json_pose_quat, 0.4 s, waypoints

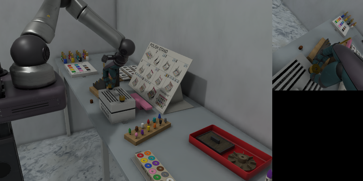R 429 205 126, 0 0 -100, -22 98 0, 19, tips 15 28 125, 24 62 125, 7 62 125, -10 41 58, -21 40 52. Base. Camera -23 -860 599, 45 80 -40, 87 -49 1
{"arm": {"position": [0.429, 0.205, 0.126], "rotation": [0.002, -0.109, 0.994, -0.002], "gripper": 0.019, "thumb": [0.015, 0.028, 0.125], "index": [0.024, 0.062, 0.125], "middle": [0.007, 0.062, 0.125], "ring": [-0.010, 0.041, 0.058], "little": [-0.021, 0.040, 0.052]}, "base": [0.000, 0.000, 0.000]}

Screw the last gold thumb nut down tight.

{"arm": {"position": [0.428, 0.204, 0.127], "rotation": [0.001, 0.414, 0.910, -0.001], "gripper": 0.005, "thumb": [0.019, 0.053, 0.116], "index": [0.022, 0.051, 0.121], "middle": [0.006, 0.052, 0.121], "ring": [-0.010, 0.041, 0.057]}}
